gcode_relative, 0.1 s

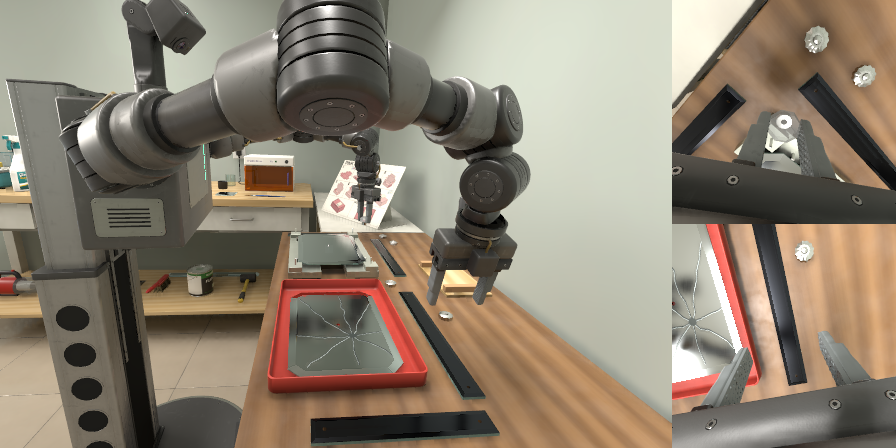R 600 -376 120, 3 26 -97, 99 -11 0, 72. L 647 297 85, 0 0 -100, 46 -89 0, 30. Base. Camera 293 -803 366, 21 94 -26, 98 -21 4

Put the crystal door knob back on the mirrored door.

T2 G91 G1 X-10.2 Y-10.8 Z1.0 A0.0 B0.1 C8.6 S0.0
